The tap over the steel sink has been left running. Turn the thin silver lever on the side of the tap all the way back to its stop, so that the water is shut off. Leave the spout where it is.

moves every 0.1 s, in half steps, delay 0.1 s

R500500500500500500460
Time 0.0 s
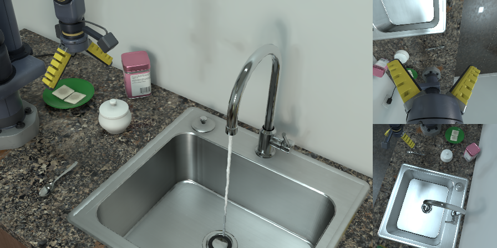C540 R450641450499600492428494431088e407578470

R512506504499496496460
R530518510495490493460
R551530517493486488460
R569538523492480484460
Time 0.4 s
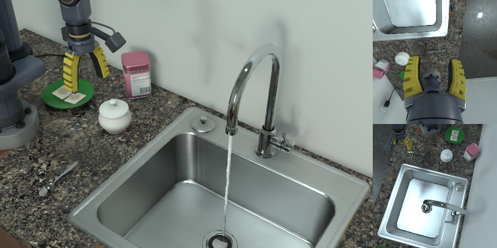C540 R454643452503599490431495428044e408578470

R577542526491476482466
R581544527490476480500
R584546528490476478500
R584546528488474479500
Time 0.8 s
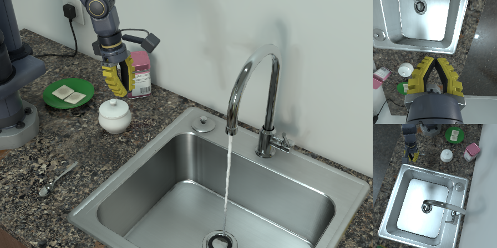C540 R471653457519597485444498417000e418583472

R584546528488474479500
R584546528490476478500
R584546528490476478500
R584544528489474476500
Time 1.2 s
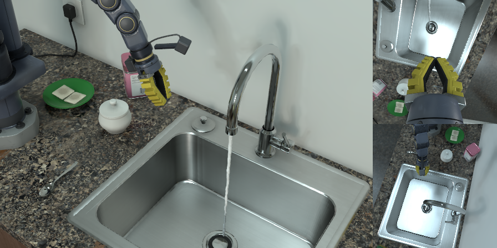C540 R490664463536592482460498408000e430589476

R584546528490474478500
R583546526490474478500
R583546526490474478500
R585544527488474479500
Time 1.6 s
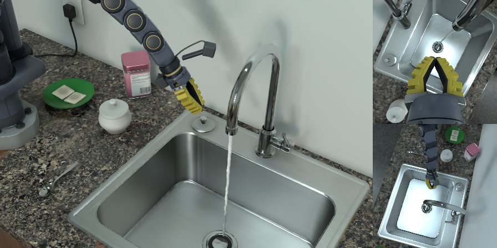C540 R508674469553583484478495403000e444598480

R581544527488476481500
R575540523490478480500
R560530518494482483500
R544524513496486489500
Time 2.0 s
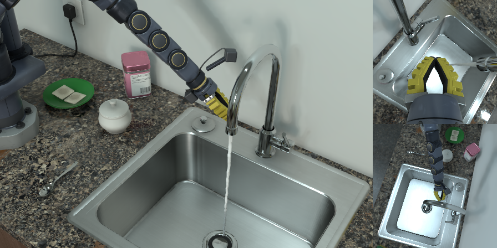C540 R524684474566574488494490401000e457609485

R528510506497492493500
Re512504508
Re507498508
Re505496507
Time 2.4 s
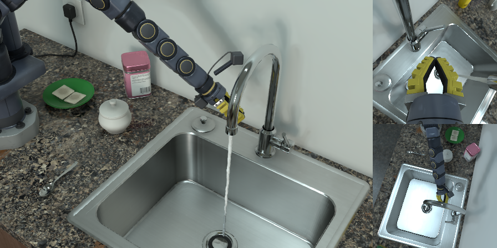C540 R529686476570571491498488401000e461615486

Re507496506
Re507496508
Re505496509
Re505496509
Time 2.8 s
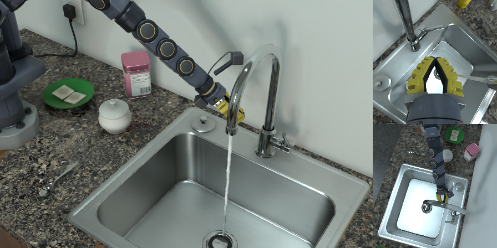C540 R529686475570571490498488401000e461615486

R506504498499500498500
R522518490502502495500
R537532479505506490500
R550542474507506485500
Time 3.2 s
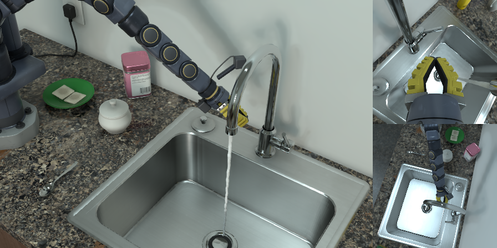C540 R532688474572569490497489401000e462617486

R557548470508508482500
R557546470508508482500
R556540472507506485500
R548534480506506487500
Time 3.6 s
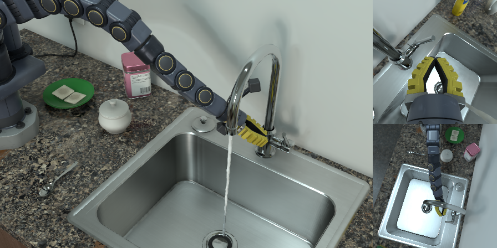C540 R544699468579560490490496401000e470632484

R541526484506506487500
R535516491505504490500
R529512497503502492500
R526498507502500493500
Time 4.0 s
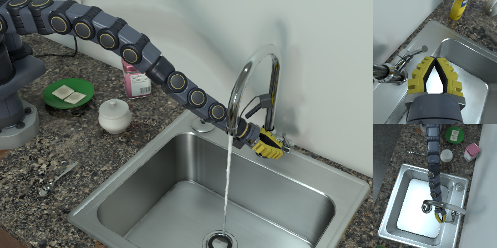C540 R553704465583554489486500401000e475645483

R520494512502498493500
R519488516502494493500
R523480521501490491500
R524482523501490491500
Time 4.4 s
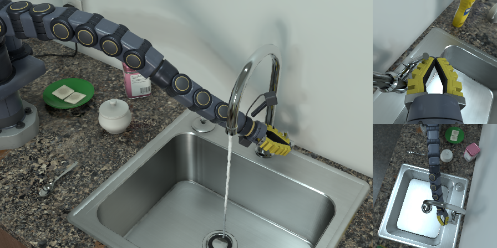C540 R557703467586550492489502401000e476649483

R524484523501490491500
R522486524501490491500
R521488522501492491500
R521488522500492494500
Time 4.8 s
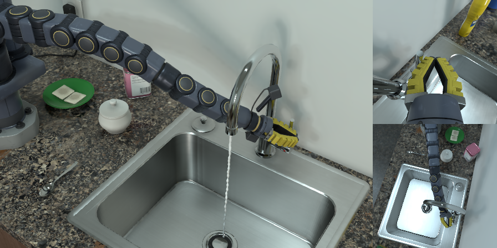C540 R561700471590545498497503400000e476651482

R516492520500494496500
R513494518500496496500
R512496519
R509496518
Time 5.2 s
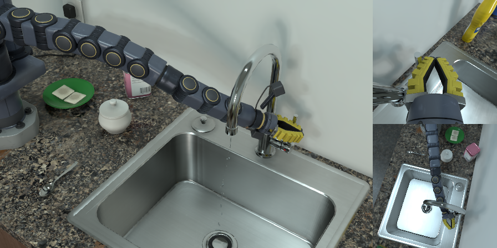C540 R564699474591542501500503400000e477654483

R508496516
R508496516
hold
hold
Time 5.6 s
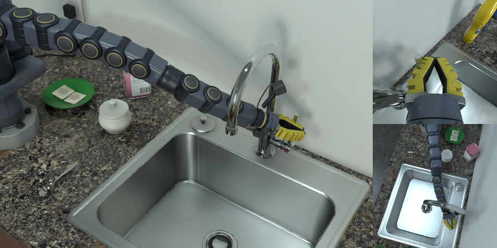C540 R565699474591541501499503400000e478655484

hold
hold
hold
hold
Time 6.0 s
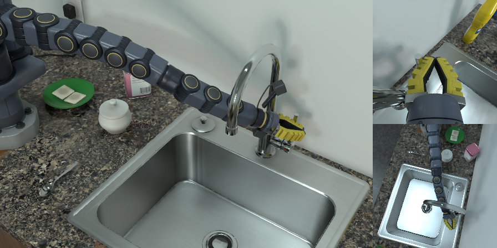C540 R565699474591541501499503400000e478655484

hold
hold
hold
hold
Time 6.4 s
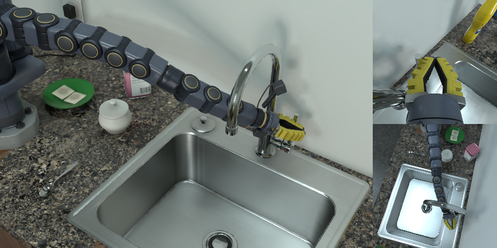C540 R565699474591541501499503400000e478655484

hold
hold
hold
hold
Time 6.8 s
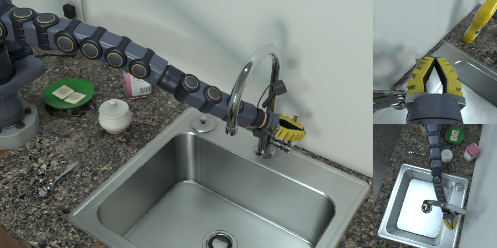C540 R565699474591541501499503400000e478655484

hold
hold
hold
hold
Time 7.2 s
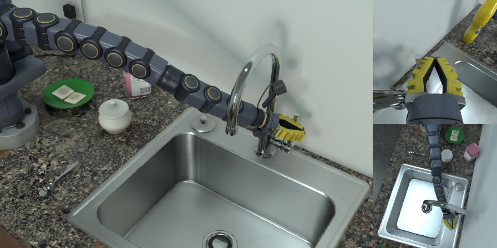C540 R565699474591541501499503400000e478655484

hold
hold
hold
hold
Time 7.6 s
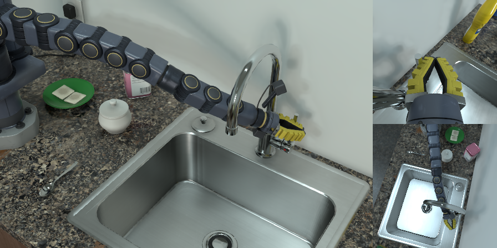C540 R565699474591541501499503400000e478655484

hold
hold
hold
hold
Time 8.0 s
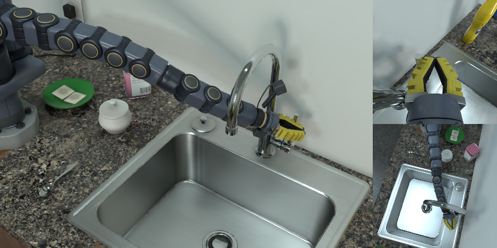C540 R565699474591541501499503400000e478655484

hold
hold
hold
hold
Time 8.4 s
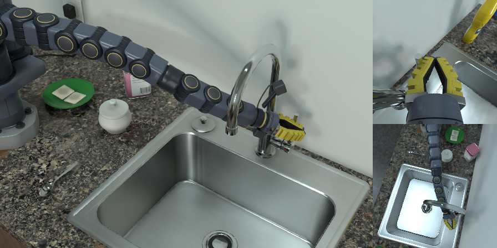C540 R565699474591541501499503400000e478655484

hold
hold
hold
hold
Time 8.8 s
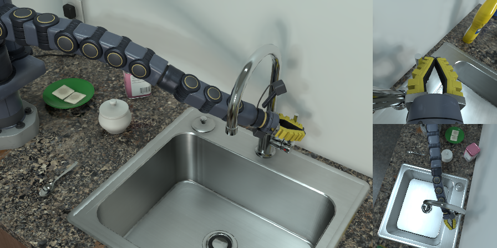C540 R565699474591541501499503400000e478655484

hold
hold
hold
hold
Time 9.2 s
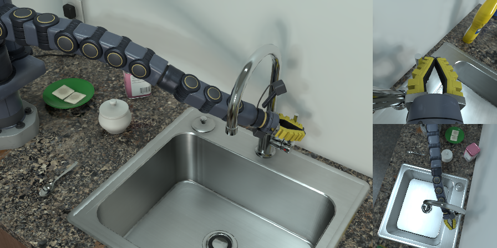C540 R565699474591541501499503400000e478655484

hold
hold
hold
hold
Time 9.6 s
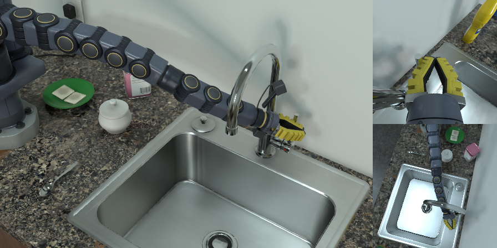C540 R565699474591541501499503400000e478655484

hold
hold
hold
hold
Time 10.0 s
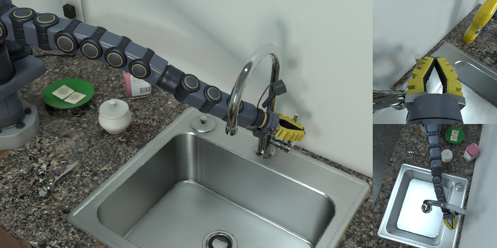C540 R565699474591541501499503400000e478655484

hold
hold
hold
hold
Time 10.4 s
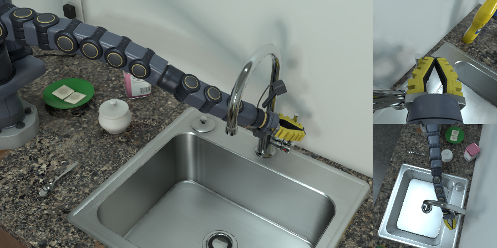C540 R565699474591541501499503400000e478655484

R473490502501498508500
R438482489500496517500
R416474487496496523500
R405472492497498525500
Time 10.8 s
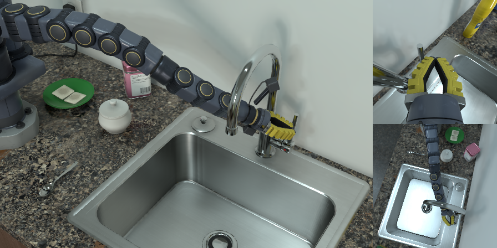C540 R557697473587549502501503400000e475647482

R396474501497500527500
R393476505496500529540
R394478508496498529540
R399480511497498527540
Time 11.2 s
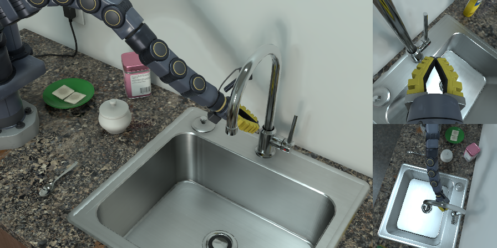C540 R535691473576565501501501400003e467625484

R416486511498498522540
R438492511498498518540
R464498507500500511535
hold
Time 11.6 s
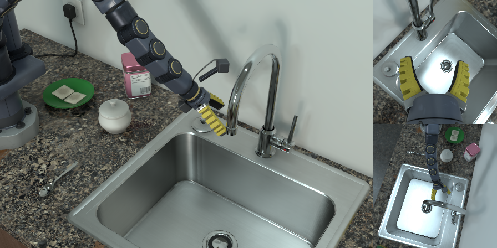C540 R518688475565576501502500400080e459612488

hold
R498500501
hold
hold
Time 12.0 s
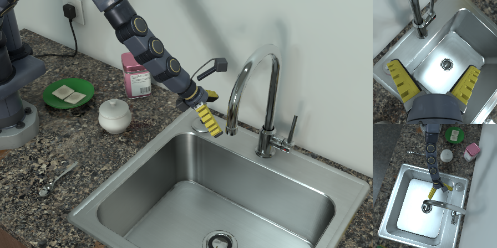C540 R518688476565576501502500400088e458611488

hold
hold
hold
hold
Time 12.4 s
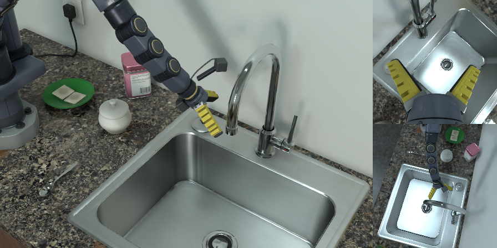C540 R518688476565576501502500400088e458611488

hold
hold
hold
hold
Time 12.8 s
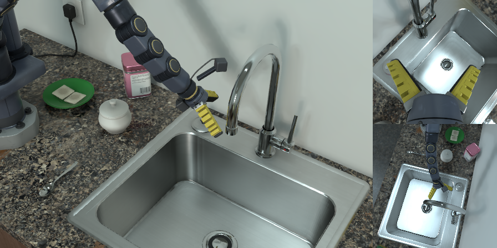C540 R518688476565576501502500400088e458611488

hold
hold
hold
hold
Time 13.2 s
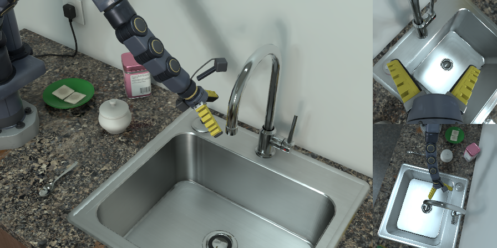C540 R518688476565576501502500400088e458611488

done
